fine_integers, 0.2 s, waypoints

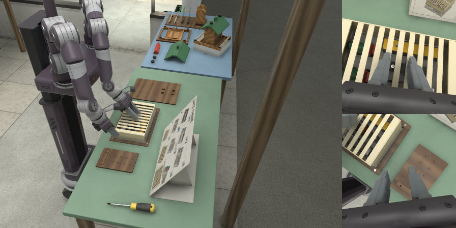R 323 -337 145, 30 30 -91, 70 -71 0, 38. L 369 -118 72, 63 0 -78, 0 -100 0, 35. Base. Camera 701 -1195 1074, -10 74 -66, 98 17 5
32255,-33705,14548,-26974,-11090,-6003,3755,36920,-11814,7201,29620,-66,10459,3452,0,0,0

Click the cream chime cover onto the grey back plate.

32580,-33888,14424,-26872,-11265,-6025,3755,36965,-11869,7911,29625,-77,10251,3453,41,-87,-6
